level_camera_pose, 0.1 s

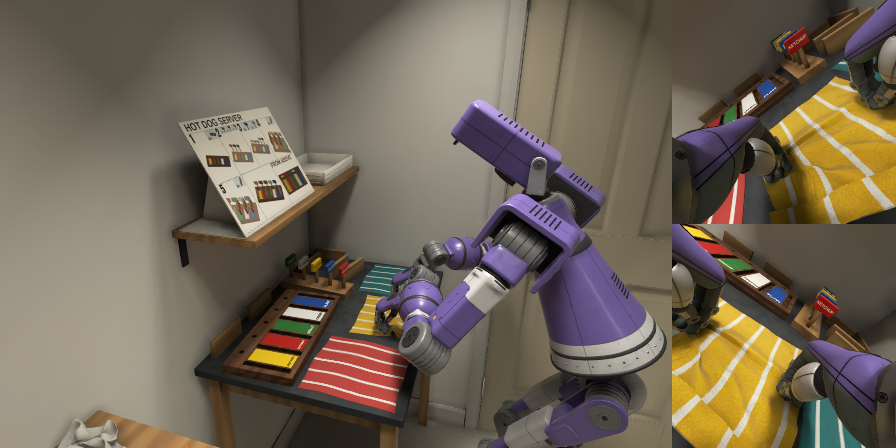R 219 778 1326, 0 100 0, -93 0 37, 0, tips 14 55 122, 20 58 125, 5 52 124, -13 51 122. L 155 780 1173, 0 100 1, 92 0 -38, 0, tips 13 -64 117, 20 -51 122, 4 -50 123, -13 -52 121. Base. Camera 792, -1 34 94, 100 2 0
R555695581500600500407500537000t500500500i500500500m500500500r500500500 L539695543500600501592500462000t500500500i500500500m500500500r500500500 B500500500

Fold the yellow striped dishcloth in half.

R555696582501600500407501537000t506530480i500479491m500490495 L539696543501600500592499462000t507482487i499513494m501508496r500501500
